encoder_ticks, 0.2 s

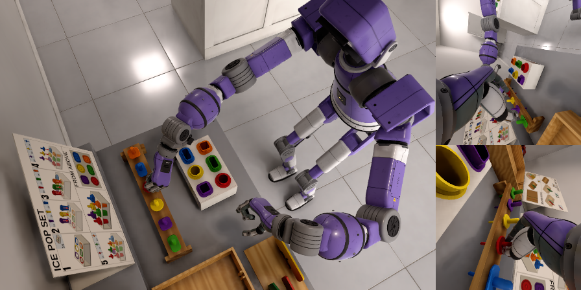R joints 94 3 -47 37 54 -42 -68, 775 -25 102, 62 -19 -76, 29 96 0, 2, tips 15 34 124, 16 59 125, 6 44 71, -10 40 63. L joints 81 50 -25 88 97 -84 -92, 581 248 242, 60 -15 -79, 24 97 0, 32, tips 15 -14 124, 15 -80 126, 7 -43 74, -10 -40 66. Torso joints 424. Base. Camera 788 426 1234, -23 -38 -90, -89 45 3
3114,2082,1515,2469,2663,1569,1274,2,15,34,124,16,59,125,6,44,71,-10,40,63,2965,2613,1763,3044,3156,1094,1003,32,15,-14,124,15,-80,126,7,-43,74,-10,-40,66,424,0,0,2048

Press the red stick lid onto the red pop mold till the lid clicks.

3124,2090,1515,2493,2655,1547,1294,0,16,47,120,18,46,121,6,44,69,-10,40,60,2965,2613,1763,3045,3156,1094,1003,32,15,-14,124,15,-80,126,7,-44,73,-10,-41,65,425,0,0,2048
